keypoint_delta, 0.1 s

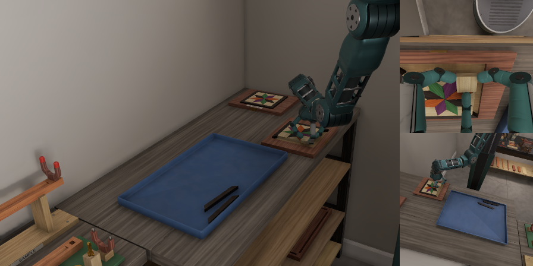R 374 766 1494, -6 100 1, -89 -5 -44, 43, tips 0 -30 136, 26 15 137, -25 15 137. Base. Camera 791, -2 43 90, 100 5 0

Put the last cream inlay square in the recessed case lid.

R499500500497500499505500503t500499501i500501500m500500500 B500500500
